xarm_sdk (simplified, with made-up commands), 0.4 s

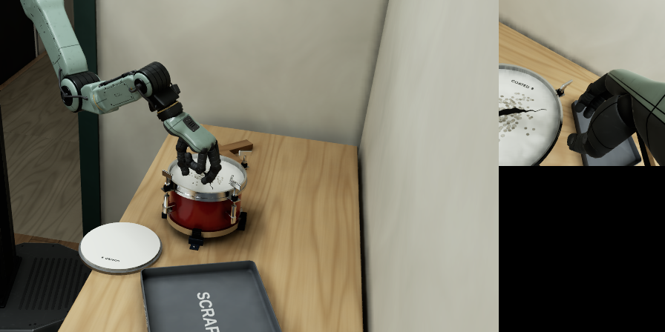R 565 -479 1026, 0 0 -100, 88 -47 0, 40, tips 20 27 149, 31 85 150, 8 86 150, -14 49 79. Base. Camera 498 -1891 1848, 12 86 -49, 99 -9 9
arm.set_servo_cartesian([565.0, -479.0, 1026.2, -179.8, -0.2, 61.8])
arm.set_gripper_position(293)
arm.move_thumb(19.6, 26.9, 148.7)
arm.move_index(30.7, 85.5, 149.9)
arm.move_middle(8.5, 86.0, 149.9)
arm.move_ring(-13.7, 48.5, 79.3)
base.move(0.0, 0.0, 0.0)

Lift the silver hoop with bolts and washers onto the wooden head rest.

arm.set_servo_cartesian([644.7, -493.6, 1026.5, -180.0, -0.1, 61.8])
arm.set_gripper_position(297)
arm.move_thumb(19.4, 26.8, 148.3)
arm.move_ring(-13.7, 48.6, 79.4)
base.move(0.1, 0.0, 0.0)
